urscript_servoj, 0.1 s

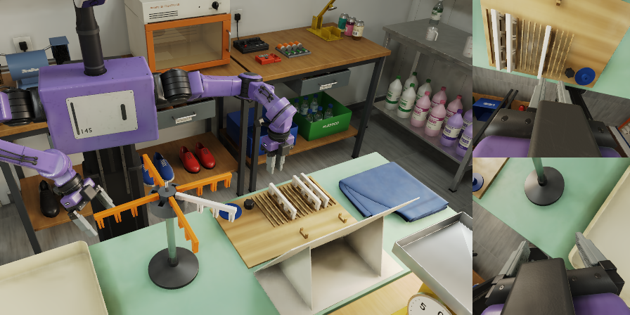R joints 125 46 45 140 50 41 -136, 391 -61 130, 35 44 -83, 78 -62 -1, 94. L joints 134 107 57 115 -49 -130 68, 363 499 173, 0 -1 -100, 19 -98 1, 24. Torso joints 825. Base. Camera 1311 -13 1006, -74 29 -60, 34 94 3
servoj([2.1796, 0.8033, 0.7835, 2.4456, 0.8776, 0.7080, -2.3695]) # right
rq_move(0) # right
servoj([2.3347, 1.8669, 0.9982, 2.0025, -0.8606, -2.2718, 1.1951]) # left
rq_move(190) # left
set_torso([0.825])
set_base([0.000, 0.000, 0.0000])

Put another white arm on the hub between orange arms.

servoj([2.1792, 0.8034, 0.7828, 2.4447, 0.8770, 0.7077, -2.3697]) # right
servoj([2.3432, 1.9990, 0.9122, 2.0052, -1.0451, -2.1926, 0.9960]) # left
set_base([0.000, 0.000, 0.0001])
